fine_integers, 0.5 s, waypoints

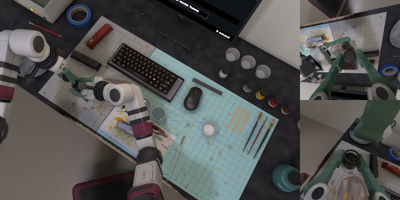R 538 -55 138, 46 75 -48, 85 -52 1, 29. L 551 -42 223, -5 -16 -99, 62 77 -16, 33. Camera 176 -234 1015, 28 -8 -96, -21 -98 2
53782,-5485,13760,-20424,-11504,-12220,2933,55114,-4151,22250,10387,29500,-2700,3258

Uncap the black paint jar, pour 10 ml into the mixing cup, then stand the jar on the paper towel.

53815,-5335,13761,-20435,-11512,-12212,0,58839,3343,16917,13727,25797,-4095,33
